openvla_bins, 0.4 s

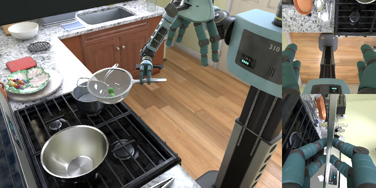R 20 -63 1143, -7 73 -68, -2 -69 -73, 1, tips 19 -8 129, 19 9 131, -19 5 130, -19 -10 131. L 129 -117 601, 0 80 61, -56 -50 66, 112, tips 19 66 131, 19 -66 131, -19 -66 131, -19 66 131. Camera 874, 0 -80 -61

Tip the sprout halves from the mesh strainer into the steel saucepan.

75 100 164 165 137 146 0 128 128 128 128 128 128 128 128 128 128 129 127 128 128 128 128 128 128 255 128 128 128 128 128 128 128 128 128 128 128 128
